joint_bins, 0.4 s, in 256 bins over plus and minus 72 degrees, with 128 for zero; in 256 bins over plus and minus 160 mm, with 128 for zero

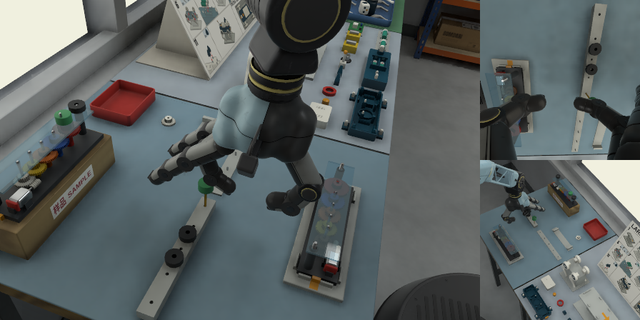R joints -5 30 17 111 -15 39 35, 652 201 91, 5 1 -100, 100 -6 5, 43, tips 0 -34 158, 30 125 157, 0 32 160, -30 125 157. Torso joints 413. Camera 595 589 502, 15 -74 -66, -96 -26 8

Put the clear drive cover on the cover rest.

133 115 129 150 131 119 125 73 128 128 128 128 128 128 128 128 128 128 128 128 128
